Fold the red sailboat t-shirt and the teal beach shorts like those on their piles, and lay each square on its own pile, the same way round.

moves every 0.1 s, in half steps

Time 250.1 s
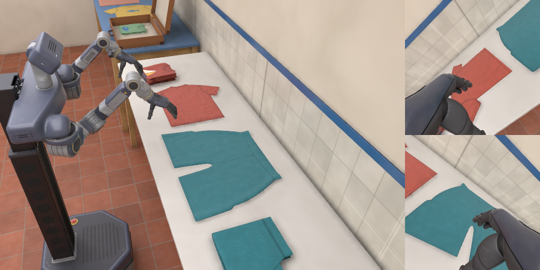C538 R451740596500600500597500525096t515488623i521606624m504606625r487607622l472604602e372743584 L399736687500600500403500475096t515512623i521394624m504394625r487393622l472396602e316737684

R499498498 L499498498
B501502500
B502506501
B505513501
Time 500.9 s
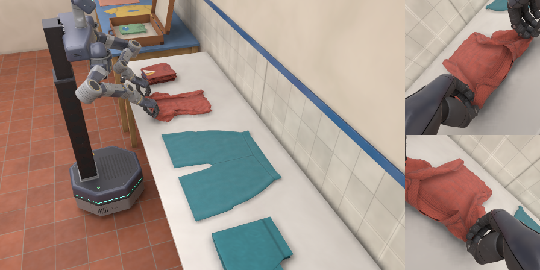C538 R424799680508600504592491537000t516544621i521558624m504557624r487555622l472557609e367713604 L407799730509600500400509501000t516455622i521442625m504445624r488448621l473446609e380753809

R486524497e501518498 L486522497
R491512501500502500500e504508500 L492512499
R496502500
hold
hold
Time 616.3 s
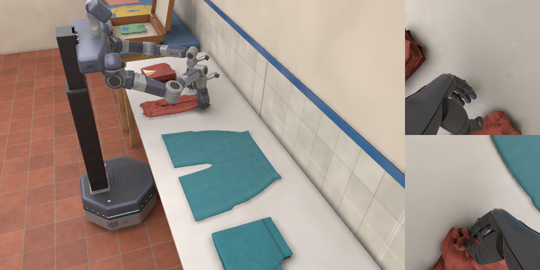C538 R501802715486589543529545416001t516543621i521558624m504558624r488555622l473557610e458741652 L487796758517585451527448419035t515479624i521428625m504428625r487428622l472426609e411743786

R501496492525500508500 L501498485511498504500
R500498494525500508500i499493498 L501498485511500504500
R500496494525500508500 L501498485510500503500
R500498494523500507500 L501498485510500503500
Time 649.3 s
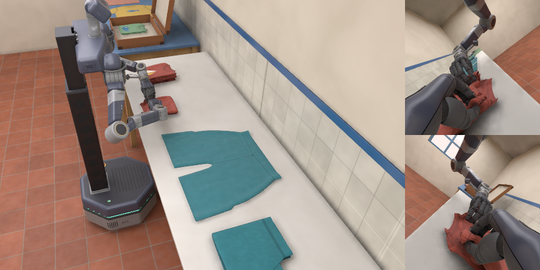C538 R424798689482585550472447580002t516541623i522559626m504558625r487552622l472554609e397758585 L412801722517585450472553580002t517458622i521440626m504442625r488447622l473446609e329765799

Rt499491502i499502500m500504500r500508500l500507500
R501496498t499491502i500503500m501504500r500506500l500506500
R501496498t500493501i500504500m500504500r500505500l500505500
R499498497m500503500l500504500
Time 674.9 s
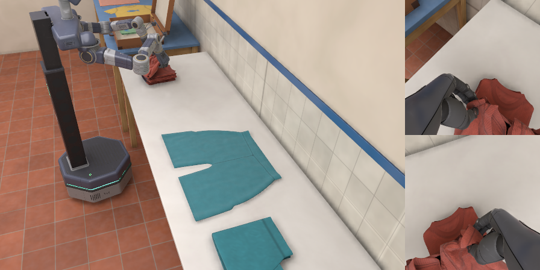C538 R430773800467573560576558472002t513542622i521558625m504560625r487555622l472556609e412726699 L414773830533573440483442420002t513459623i522443625m505441626r488448622l473446609e322741869

R509512505494512508500 L510512507497488510500
R507510504494512508500r500499499 L510514507497488510500
R507512504494510508500 L508512506495488509500
R508512502494510508500 L506510506495490509500
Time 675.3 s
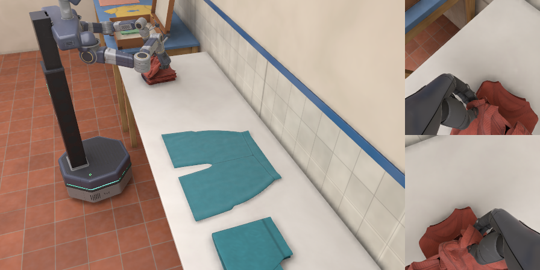C538 R432776801467573560570561463002t513542622i521558625m504560625r487554621l472556609e413725703 L416776832533573441494439421002t513459623i522443625m505441626r488448622l473446609e326741867

R505510503494510508500 L507510504497490510500
R505510503494510506500 L506510506498490508500
R504510500494510506500 L504508505497490505500
R504508500494508506500 L504508505497492505500
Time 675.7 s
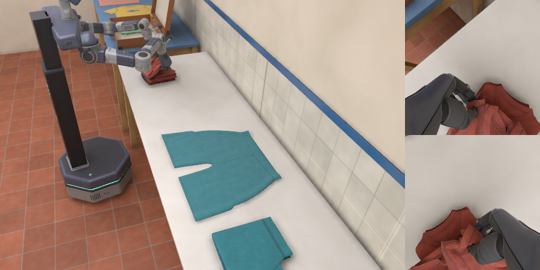C538 R434778801468574559563563455002t513542622i521558625m504560625r487554621l472556609e414726707 L418778833533574441503437423002t512459623i522443625m505441626r488448622l473446609e329740865

R504506502495506504500 L503508504499494506500
L501504503500496504500
R499500497500502500500
hold
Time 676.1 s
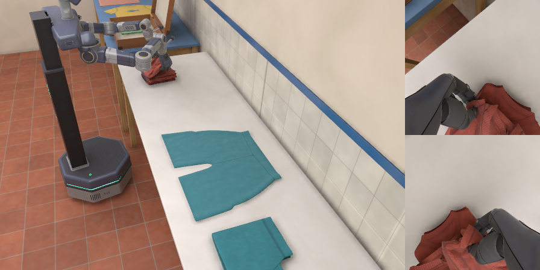C538 R434779802468574559561564453002t513542622i521558625m504560625r487554621l472556609e414726709 L418779833532574441507437423002t512459623i522443625m505441626r488448622l473446609e330740864

hold
hold
R503500499499502502500 L500500500499498502500
R504502500496504503500 L504502502500496504500
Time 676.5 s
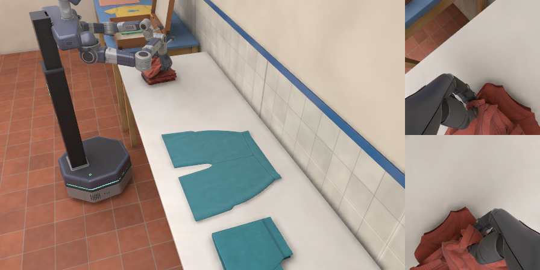C538 R435779802468574559560564452002t513542622i521558625m504560625r487554621l472556609e414726709 L419779833532574441507436423002t512459623i522443625m505441626r488448622l473446609e331740864

R506504501496504503500 L507504504500494504500
R506506501496506503500 L507506504500494504500
R507506499495506504500 L504506505499494506500
R507506499494508503500 L504506505499494506500
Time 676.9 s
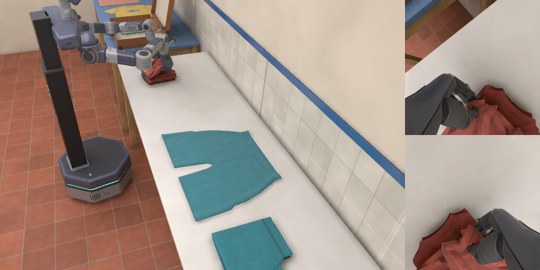C538 R437781802468575558556564447002t513542622i521558625m504560625r487554621l472556609e414726712 L421781834531576442514436424002t512459623i522443625m505441626r488448622l473446609e333739862

R506508501494508503500 L507508504499492506500
R507508499495508504500 L507508504499492506500
R507508499495506504500 L506508506501492507500
R507508499494506503500 L504508505501492507500
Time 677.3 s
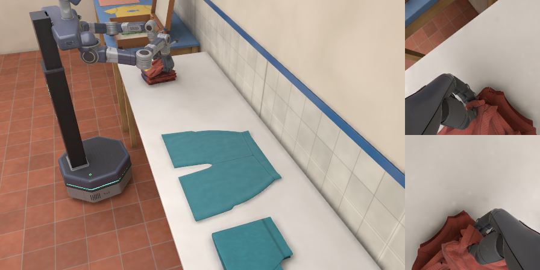C538 R438783803469577556551563442002t513542622i521558625m504560625r487554621l472556609e414727715 L423783835530577444522437426002t512459622i522443625m505441626r488448622l473446609e336738860

R507510499494508503500 L504508505502492505500
R507510499494508503500 L504508505502494505500m500508497
R504508500495506502500 L503510504502494505500
R504508497495506502500 L503508504500494504500
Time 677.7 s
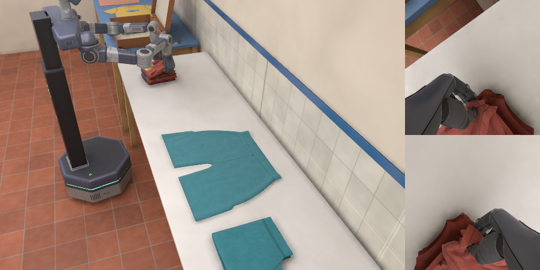C538 R440786803470578555546562437001t513542622i521558625m504560625r487554621l472556609e414727719 L424786835530578445528438427002t512459623i522443625m504441626r488448622l473446609e339738857

R504508497496506503500 L501508503500494504500l500501500
R503506499496506503500 L501506503502494505500r500501500
R501504498i499489496
hold
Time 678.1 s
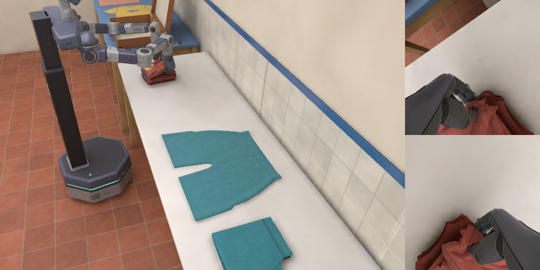C538 R441787803470579554543561434001t513542622i521558625m504559625r487554621l472556609e413727721 L425787836529579446532439428002t511459622i522443625m504441626r488448622l473447609e341737856

L496500503500500500500
hold
hold
hold
R501500494496500498500t504514495
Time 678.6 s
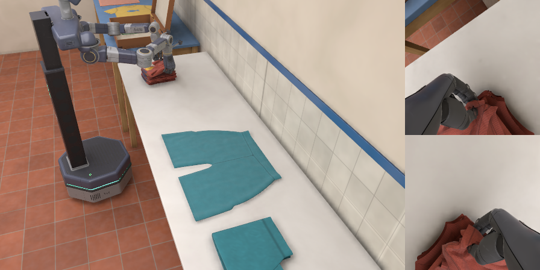C538 R441787803471579554543561434001t513542622i521558625m504559625r487554621l472556609e413727721 L425787836529579446531438428002t511459623i522443625m504441626r488448622l473447609e341738856

R505500491493500496500t504513495i499490497m500495498
R505500491492500494500t504509497i499493498m500497499r500501500l500501500
R502500492490500493500t503498500i499500499m500501500r500506500l500506500e501484512
R502500492489500494500t503491502i500504500m500504501r500508500l500507500 Le501492503
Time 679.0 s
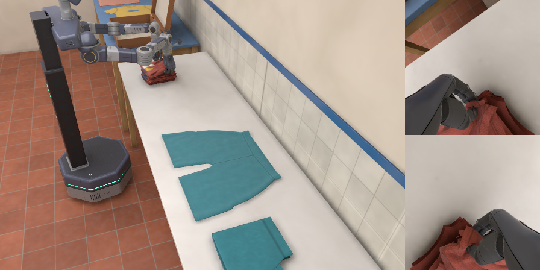C538 R442787802474584548546555430004t514539623i521558625m504558625r487558621l472560609e414725723 L425787836529579446532438428002t511459622i522443625m504441626r488448622l473447609e341738856

R503498495491500495500t502491502l500507500
R500498496491500495500t500490502i500507501m500508501r500506500l501507500
R500500496491500495500t500495500i500504500l501504500
R500500496491500495500t500495500i500507500m500510500r500505500l500505500
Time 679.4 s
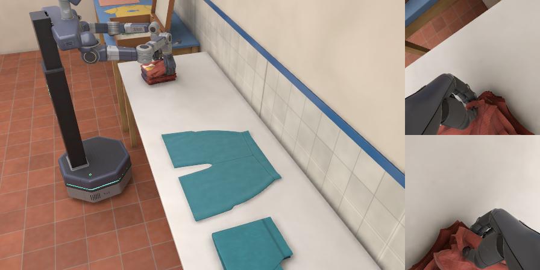C538 R442787800476587543547549427019t515529625i521563625m504563625r487565621l473567609e413723725 L424787836529579446532439428002t512459622i522443625m504441626r488449622l473447609e341737856

R500500496491500495500t500498499i500505500m499508500r500502500l500502500
R500502496489500494500t500495500i500509501m499511501r500505500l500505500
R500502496490500493500i500508500m499509501
R500502496492500494500t500494500i500511500m500511501r500506500l500506500
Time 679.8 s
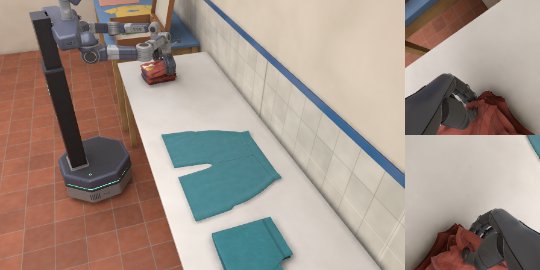C538 R443787799481591536549541423032t515524624i521570625m503572624r487570621l473572609e413722728 L424787836529579446531439428002t512459622i522443625m504441626r488449622l473447609e341737856

R500502496491500495500i500510500m500509501
R501502494491500495500t500495500i500511500m500510501r500505500l500505500
R500500496491500495500t500494500m500502500r500505500l500505500
R500496496491498495500i500501500m501499500r500505500l500505500
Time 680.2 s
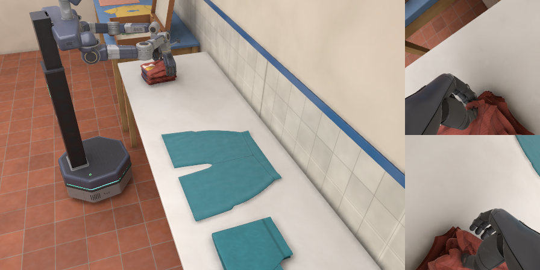C538 R444788798484594530551534421048t515518624i521581625m504581625r487577621l472579609e412721731 L425787836529579446532439428002t512459622i522443625m504441626r488449622l473447609e341737856

R500496496493498496500i500497501m501497500
R499498497495500497500m500498500
Rt500499500
hold
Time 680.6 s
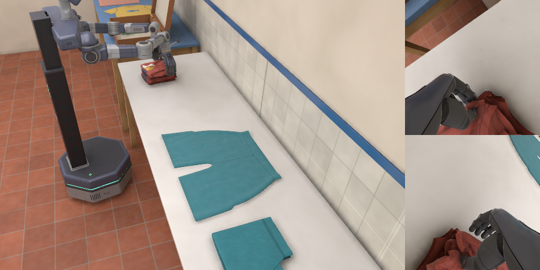C538 R444787798485595527552530420047t515516624i521578626m504579625r487579621l472581609e412721733 L424787836529579446531439428002t512459622i522443625m504441626r488449622l473447609e341737856

hold
R500494496t500498500i500501500m500501500r500501500l500501500
R502490492t500496500i500503500m500503500r500503500l500503500
R503488490t500497500
R502486492t500497500i500504500m500503500r500504500l500503500
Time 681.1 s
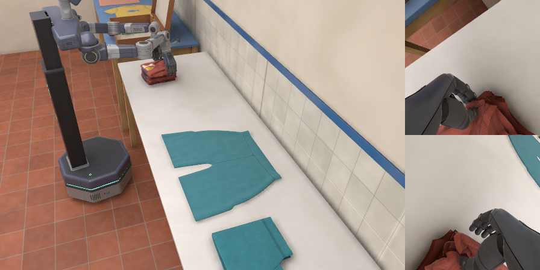C538 R445786797485595527552531420053t515513624i521580626m504581625r487581621l472583609e412720732 L424787836529579446531439428002t512459622i522443625m504441626r488449622l473447609e341737856

R501486494t500497500m500503500l500503500
R500488496t500496500i500504500m500503500r500503500l500503500
R500490500t500496500i500504500m500504500r500504500l500504500
R497492505t500497500
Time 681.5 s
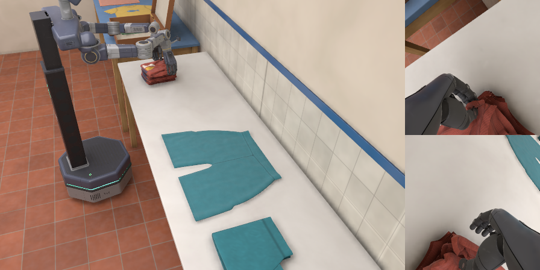C538 R446784796485595527552531420059t515510624i521584626m504584625r487584621l472587609e413719731 L424787836529579446532439428002t512459622i522443625m504441626r488449622l473447609e341737856

R493492512t501494500i500505500m500505500r500506500l500504499
R493492517t501496500i500503500r500503500
R494496515t500495500i500505500m500505500r500505500l500504498
R494502511
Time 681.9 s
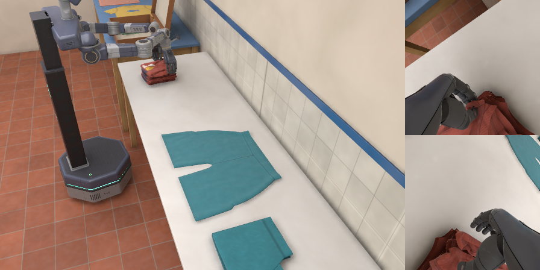C538 R445782799485595527552531420070t515504624i521589626m504589625r487590621l472592608e412718734 L424787836529579446532439428002t512459622i522443625m504441626r488449622l473447609e341737856

R494510506t500496500i500504500m500504500r501504500l500503499
R495516504l500504498
R496516503
R497516501e497504505
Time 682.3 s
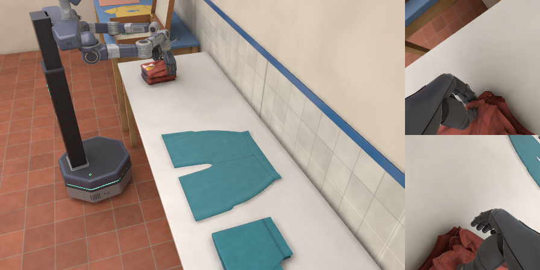C538 R444785801485595527552531420078t515500624i521594626m504594625r488594621l473592608e411720736 L424787836529579446532439428002t512459622i522443625m504441626r488449622l473447609e341737856

R496514498
R496512498
R498512499
R498512499
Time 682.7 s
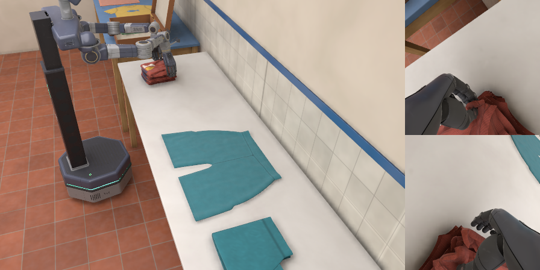C538 R444789801485595527552531420079t515500624i521594626m504594625r488594621l473592608e411721736 L424787836529579446531439428002t512459622i522443625m504441626r488449622l473447609e341737856

R498510499
R499508497
R500506496
R502502492
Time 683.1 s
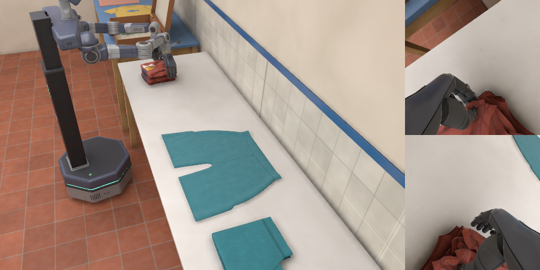C538 R444790800485595527552531420080t515498624i521594626m504594625r488594621l473592608e411722736 L424787836529579446531439428002t512459622i522443625m504441626r488449622l473447609e341737856

R503502490
R504500488t500503501
R505500487t500504501
R506500485t500505501
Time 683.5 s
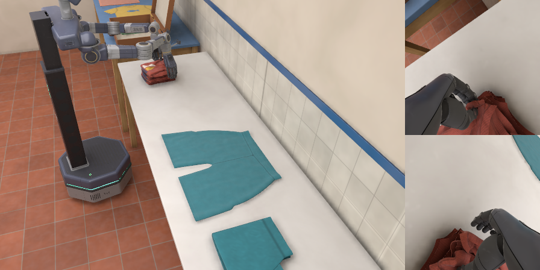C538 R445791799485595527552531420082t515496624i521594626m504594625r488594621l473592608e412722734 L424787836529579446531439428002t512459622i522443625m504441626r488449622l473447609e341737856

R506500485t500505501
R508500486t500506501
R507500488
R507500488t500505500
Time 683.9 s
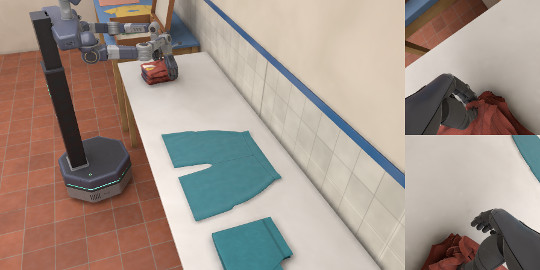C538 R447791796485595527552531420080t515499625i521594626m504594625r488594621l473592608e412723731 L424787836529579446531439428002t512459622i522443625m504441626r488449622l473447609e341737856

R506500485t500505500
R506500485
R505500487
R506502489t501504500
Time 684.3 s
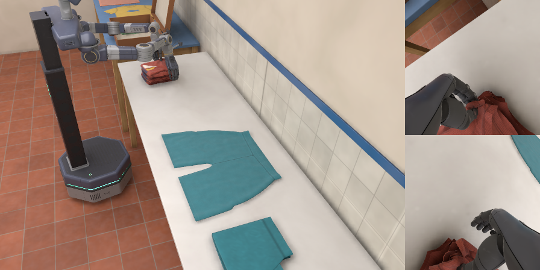C538 R448791793485595527552531420079t515500624i521594626m504594625r488594621l473592608e413723729 L424787836529579446531439428002t512459622i522443625m504441626r488449622l473447609e341737856

R505502491e499496497
R503500490
Rt501506501
hold
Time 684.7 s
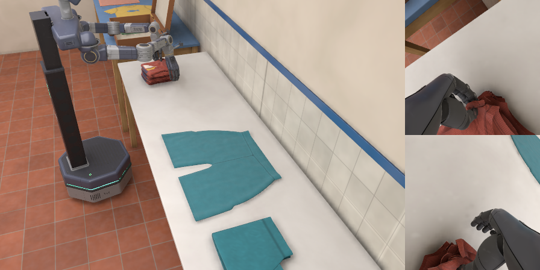C538 R450791791485595527552531420079t515499624i521594626m504594625r488594621l473592608e413722728 L424787836529579446531439428002t512459622i522443625m504441626r488449622l473447609e341736856

hold
hold
hold
hold
Rt500506501
hold
hold
hold
hold
hold
hold
hold
hold
hold
hold
hold
hold
Rt500506501
hold
hold
hold
hold
hold
Rt500506500
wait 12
Rt501505501
hold
hold
hold
hold
hold
Rt500506500
hold
hold
hold
hold
hold
hold
hold
Rt500505501 L496498503504500502500t505485495i499510497m500507497r500499500l500499500
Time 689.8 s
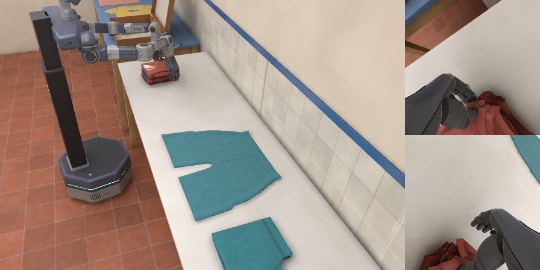C538 R449791792485595527552531420078t515500624i521594626m504594625r488594621l473592608e413722728 L424787836529579446531439428002t512459622i522443625m504441626r488449622l473447609e341736856

L496498507507500504500t504495499i499504499m500504498r500496500l499496500
L496500507507500504500t504504501i499499500m500500499r500493500l500495500
L495500504507500504500t503507501i499496500m500498499r500492500l501494500
L495500504507500504500t503509501i500494500m500496499r500493500l500493500
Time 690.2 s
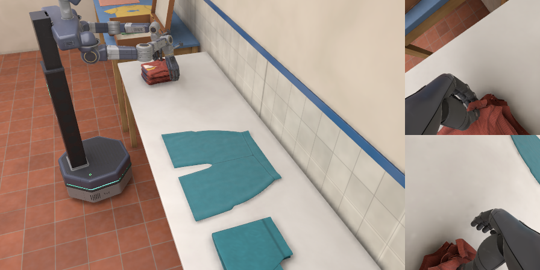C538 R450791791485595527551531420079t515500624i521594626m504594625r488594621l473592608e413722728 L424787838527582450533443425007t514464624i521442625m504441625r488442622l473442609e342735856

L496500503507500504500l500494500
L497500501507500504500t500505500i500495500m500496500r500495500l500493500
L497500501507500504500m500496500r500496500l500495500
L496500503507500504500t500504500i500496500m500495500r500495500l500495500
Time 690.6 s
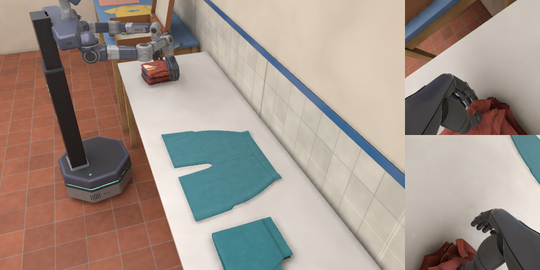C538 R450791791485595527552531420079t515500625i521594626m504594625r488594621l473592608e413722728 L423787839525585454535448422020t515471624i521435625m504436625r488436622l473433609e343734854

Rt501505500 L495500504507500504500i500497500r500496500l500496500
L495500504507500504500t500505500i500496500m500496500r500495500l500495500
L496500503507500504500i500496500m500497500
L496498503507500504500t500505500i500495500m500495500r500496500l500496500
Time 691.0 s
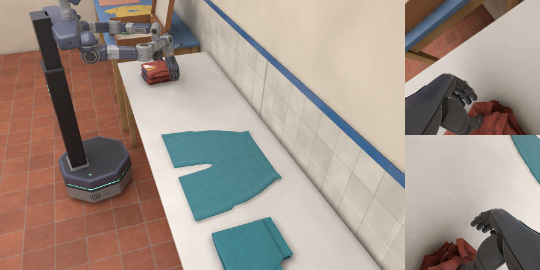C538 R450791791485595527552531420078t515500624i521594626m504594625r488594621l473592608e413722728 L423788840522588459536453419030t515476624i521431625m504431625r488430622l473428609e344733853

L495498504507500504500r500497500l500497500
L495498504508500502500t500505500i500496500m500495500r500495500l500495500
L495498504508500502500i500497500
Rt500504501 L494490506
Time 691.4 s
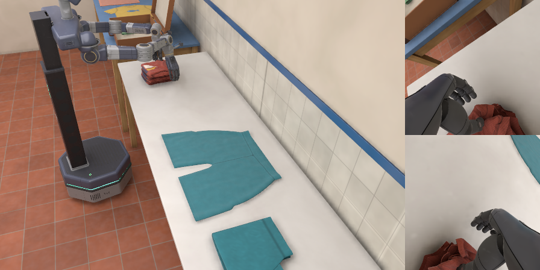C538 R450791791485595527552531420078t515500624i521594626m504594625r488594621l473592608e413722728 L422788841520591464537459417040t515481624i521426625m504425625r488425622l473423609e345732853

R499498497t500505501i500499500m500499500r500499500l499502499 L493482510t500502500i500498500m500499500r500499500l500499500
R498488499 L491478513m500499500r500499500l500499500
R497476501t500504500m500498500r500498500 L490476515
R497468501t500505500i500499500r500495500l499499500 L489476512501506498500
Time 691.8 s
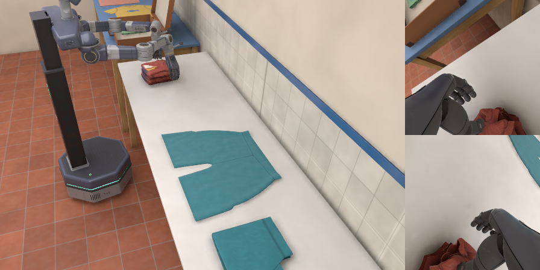C538 R450788791485595527551531420074t515503625i521593626m504593625r488593621l473591608e413721728 L421784844520591465537460416043t515482624i521424625m504424625r488424622l473422609e344731855

R497466501t500501500i500498500m500497500r500497500l499501500 L487476511501512494500t500499500i500501500r500501500l500501500
R496466498503494499500t500503500i500499500m500498500r500496500l500499500 L486476513501514494500t500495500i500503500m500501500
R495470497505488498500t500509500i500496500m500497500r500497500 L484478514501516494500t500499500i500502500m500502500
R497472494506484497500t500501500m500497500r499499500l500501500 L483480511502518492500t500496500i500503500r500501500l500501500
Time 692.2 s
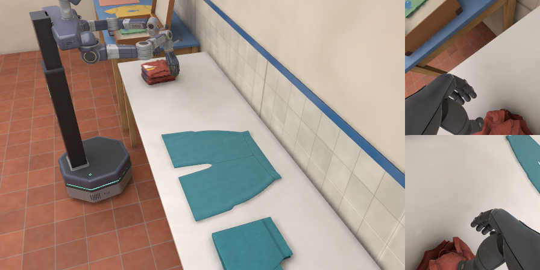C538 R449782791485595528555532423067t515508625i521591626m504590625r488588621l473589609e414718725 L418779847520591463527459413039t515480624i521426625m504425625r488424622l472422609e339730860

R498474492507482495500t500501500i500497500m500495500r499497500l500499500e503482472 L483480511502516492500t500501500i500501500m500499500r500501500l500501500e472492526
R498476487507482495500i500497500r500498500 L483478511502516492500i500499500m500501500
R495476484507480495500t500504500i500499500m501500500r500497500l500496500 L483478511504518493500t500501500i499500500m500500501r500501500l500501500
R496476482507480495500t500511499i500496500m500499500r500497500 L481478510503518490500i499500500m500502500
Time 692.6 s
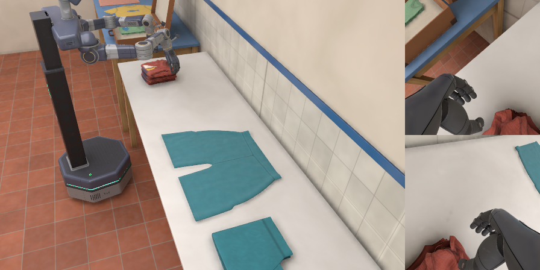C538 R449776789484594531567533433061t515510625i521587626m504586625r487586621l473587609e414714717 L415774850520590463512460409039t515480624i521426625m504426625r488425622l472423609e333729866

R496478482507480495500t500503500m500495500r500495500l500495500 L482480508503518490500i500501500m499500500r500502500l500502500
R494478481506478497500t500501500i500496500m500495500l500497500 L480480508504518493500t500495500i501503500m500501500l500501500
R494476481507478495500t499500500i500496500m500495500r500495500l500496500 L480480508504518493500t500498500i501501500m500502500l500501500
R495476479507480495500t500501500i500496500m500496500 L481480506504518493500t500495499i500503499
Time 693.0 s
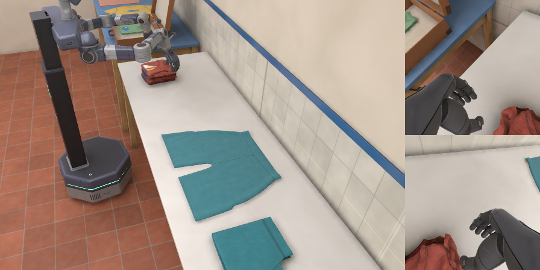C538 R448771785482593533578534447052t515514625i521582626m504581625r487580621l473582609e414713707 L411770852521590462497462408034t515477624i521429625m504427625r488427622l472425609e326729870

R493478478507480495500t500503500i500496500m500495500r500496500l500496500 L479480505504518493500t500501500i500501500m500501500r500501500l500501500
R493478478507480495500i500495500e492494455 L479480505504518493500i500499500m500501500
R492480477508480493500t500505500i500497500m500499500r500497500l500497500e490494454 L479482505504518493500t500502501l500501500
R492480477508482493500t500502500i500496500m500497500l500498500e489492458 L480484503504516493500i500499500
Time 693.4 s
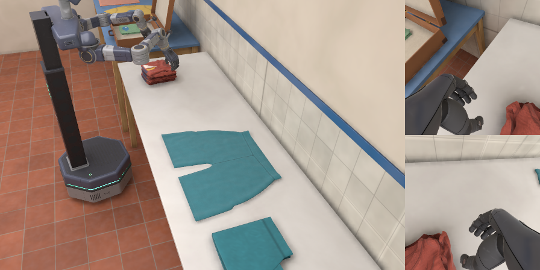C538 R447767781481592535586532461044t515518625i521577626m504576625r487576621l473578609e412711697 L407766853521590462482465408034t515478624i521429625m504428625r488428622l472426609e319728874

R492482477507482495500t500504499i500497499m500498499r500497500l500497500e488498459 L481484501504516493500r500501500l500501500e470498514
R492482477505482496500t501511498i500493499m500496499 L481484501502516492500t500499500i500501500m500501500
R490482476506484494500t500501500i500499500m500500501r500497500l500497500 L481486501504514493500i500499500m500501500l500501500
R492486477507486495500t500504500i500497500m500499501 L482488500503512495500t500499500i500501500
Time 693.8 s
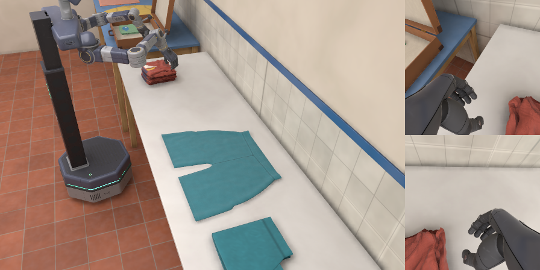C538 R446763776481591537592530475032t515525623i521571625m504573625r487573621l473575609e409711687 L403763853521590462470469410033t515478625i521429625m504429625r488429622l472427609e313728876

R493486478506486497500t500498501m500498500r500497500l500498500 L484488500503512495500t500499500i500499500
R492488480504486497500t500502500m500499500 L487490500503512495500i500502500
R492490485504490497500t501509498i500495499m500497499r500499500l500499500 L487490500502510496500
R494494490504494497500t500502500i500499500m500499500
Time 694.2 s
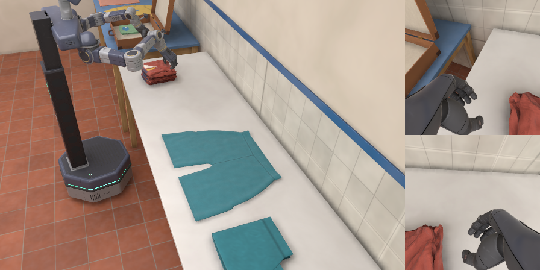C538 R444761772479590538595528485028t516527624i521569625m504572625r487570621l473573609e406712681 L400761854521590462461472412032t515477625i521430625m504430625r488429622l472427609e308729878

Rt500506499i500497500m500497500
Rt499494501i500502501m500499500
Rm500499500
Rt500493501i500503500m500501500r500501500l500501500 Li500499500
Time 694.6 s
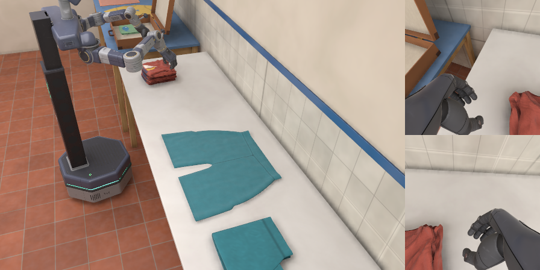C538 R444760771479590539595528486028t515526624i521569625m504570625r487570621l473573609e406712680 L400760854521590462461472412032t515477625i521430625m504430625r488429622l472427609e308729878

R499504502500504504500 L502502496497496501500
R502508505501510507500t500497500i500502500m500502500r500502500l500502500 L506508492494492503500t500502500i500498500m500498500r500499500l500499500
R503512506502512510500 L510512490491488504500
R505512507501514512500t500498500i500503500m500502500r500502500l500502500 L512514490489486503500t500503500i500498500m500498500r500497500l500497500
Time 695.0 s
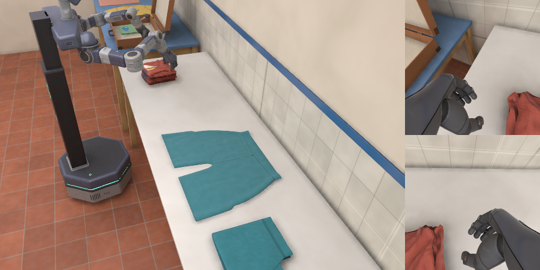C538 R445762772477589541592533481034t515522624i521571625m504572625r487572621l472574609e407713682 L402762852521589459466468412035t515478625i521428625m504428625r488428622l472426609e311730877

R504514509501516512500i500502500 L513514489489484503500
R503516511501516512500t500497500i500503500m500503500r500503500l500503500 L516516488488482505500t500502500i500497500m500498500r500497500l500497500
R503516511502518513500t500498500r500502500l500502500 L518518487488482505500m500498500
R504518514502518513500t500497500i500503500m500503500r500503500l500503500e510508524 L518518487488482505500t500503500i500497500m500497500r500497500l500497500
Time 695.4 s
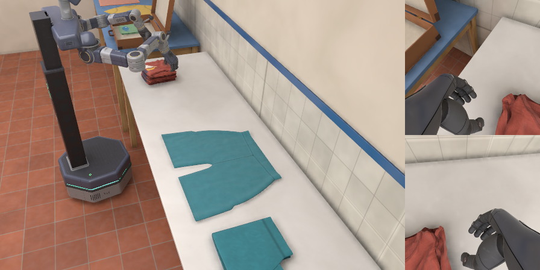C538 R446766775474586544586542470040t515519624i521574625m504574625r487575621l472577609e409715686 L406766850524586454479459411039t515480625i521426625m504426625r488425622l472423609e316732875

R505520516501518514500e510506528 L517518489487482507500e515502492
R505522516501518514500t500497500i500503500m500503500r500503500l500503500e511508531 L519520490487482507500t500503500i500497500m500497500r500497500l500497500e530504486
R504522518501520514500 L522522489487480507500
R506520519503520515500t500497500i500503500m500503500r500503500l500503500 L520522488486480506500t500503500i500497500m500497500r500497500l500497500
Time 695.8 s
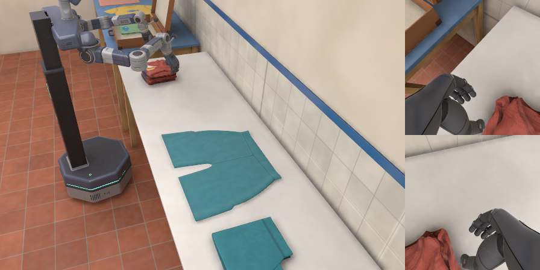C538 R447771779472582549575551459046t515517624i521577625m504578625r487578621l472580609e411717692 L411770847526582449494449414046t515483625i521422625m504423625r488422622l472420609e322733872

R504520518503520515500 L520522488486480506500
R503520520501520514500t500497500i500503500m500503500r500503500l500503500 L522522489487482507500t500503500i500497500m500497500r500497500l501497500
R504522522501518514500 L521522491487482507500
R504524522500516516500t500497500i500503500m500503500r500503500l500502500 L520522492486482506500t500503500i500497500m500497500r500498500l500498500
